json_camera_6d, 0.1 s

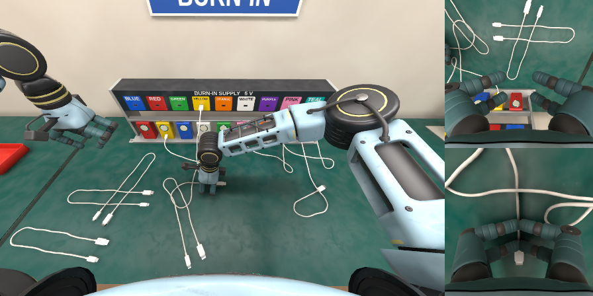R -53 139 567, -10 63 77, 6 -77 64, 0, tips 19 -5 109, 19 7 109, -19 6 108, -19 -6 108. L -345 -10 410, 0 64 77, -100 0 -1, 34, tips 19 25 110, 19 -25 109, -19 -25 109, -19 25 110. Base. Head 0 50. Camera 520, 0 -64 -77
{"right": {"position": [-0.053, 0.139, 0.567], "rotation": [-0.993, -0.114, -0.036, 0.065, -0.767, 0.639], "gripper": 0.000, "thumb": [0.019, -0.005, 0.109], "index": [0.019, 0.007, 0.109], "middle": [-0.019, 0.006, 0.108], "ring": [-0.019, -0.006, 0.108]}, "left": {"position": [-0.345, -0.010, 0.410], "rotation": [0.006, 0.769, -0.640, -1.000, 0.004, -0.006], "gripper": 0.034, "thumb": [0.019, 0.025, 0.110], "index": [0.019, -0.025, 0.109], "middle": [-0.019, -0.025, 0.109], "ring": [-0.019, 0.025, 0.110]}, "base": [0.000, 0.000, 0.000], "head": [0.001, 0.874]}

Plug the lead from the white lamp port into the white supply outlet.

{"right": {"position": [-0.053, 0.134, 0.561], "rotation": [-0.993, -0.114, -0.036, 0.065, -0.767, 0.639], "gripper": 0.000, "thumb": [0.019, -0.003, 0.108], "index": [0.019, 0.002, 0.106], "middle": [-0.019, 0.003, 0.106], "ring": [-0.019, -0.003, 0.106]}, "left": {"position": [-0.345, -0.010, 0.410], "rotation": [0.006, 0.769, -0.640, -1.000, 0.003, -0.006], "gripper": 0.034, "thumb": [0.019, 0.025, 0.110], "index": [0.019, -0.025, 0.110], "middle": [-0.019, -0.025, 0.109], "ring": [-0.019, 0.025, 0.109]}, "base": [0.000, 0.000, 0.000], "head": [0.000, 0.873]}
